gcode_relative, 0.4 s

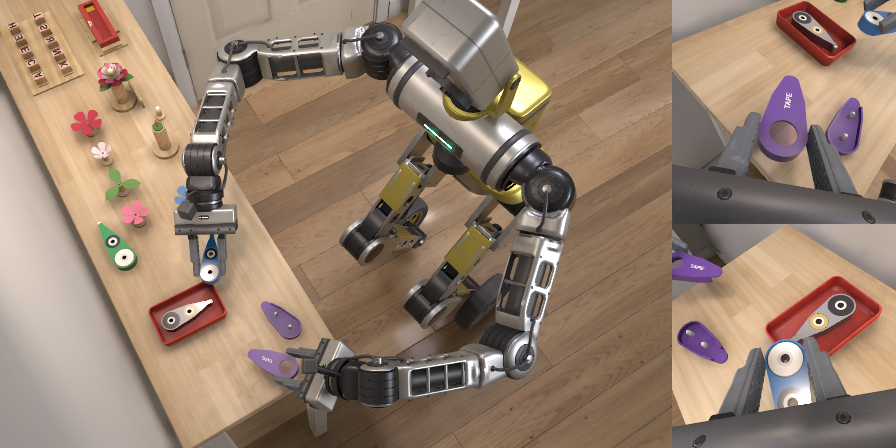R 590 -119 81, 49 59 -65, 77 -64 0, 37. L 599 122 71, 35 -71 -62, -90 -44 0, 44. Base. Camera 756 411 1272, -31 -33 -89, -75 67 1

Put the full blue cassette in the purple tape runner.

T1 G91 G1 X-19.1 Y41.3 Z-3.9 A0.0 B-0.3 C27.8 S30.8
T2 G91 G1 X0.0 Y0.0 Z0.0 A0.0 B0.0 C0.0 S34.1
